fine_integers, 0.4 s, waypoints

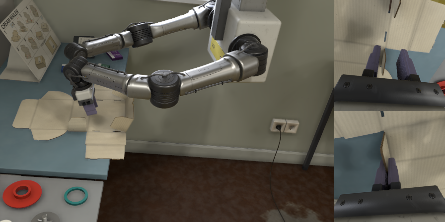R 677 -36 55, -3 0 -100, 9 100 0, 2. L 626 205 119, -28 2 -96, 9 100 0, 34. Base. Camera 642 1431 965, -20 -80 -57, -98 18 10
67720,-3627,5478,-1410,-31056,37,237,62604,20483,11862,-1272,-28489,-157,3400,0,0,0

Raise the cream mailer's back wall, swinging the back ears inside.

66772,-3251,6078,-1485,-32435,619,99,62604,20483,11062,-1251,-28636,-205,3400,-25,5,0
